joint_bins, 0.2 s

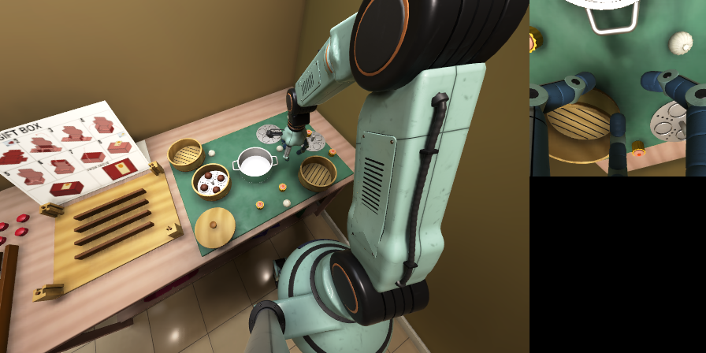R joints -3 27 113 -1 35 40, 455 22 111, 1 0 -100, 80 -59 1, 50, tips 0 -33 147, 29 17 146, -28 16 146. Torso joints 321. Base. Camera 33 200 705, 48 -8 -87, -16 -99 0

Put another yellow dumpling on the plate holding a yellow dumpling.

112 116 151 126 117 146 91 128 128 128 128 128 128 128 128 128 128 128 128 128
